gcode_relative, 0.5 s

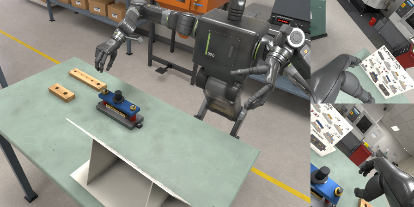R 437 -387 215, 40 -6 -91, 91 12 40, 41, tips 15 19 124, 24 74 126, 6 75 126, -10 40 66, -21 39 59. L 404 214 370, 57 -68 -47, -55 -73 40, 96, tips 15 12 123, 21 -106 124, 4 -106 125, -13 -107 122, -28 -104 102. Base. Camera 1087 369 816, -63 -45 -63, -61 79 5

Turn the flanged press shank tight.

M2
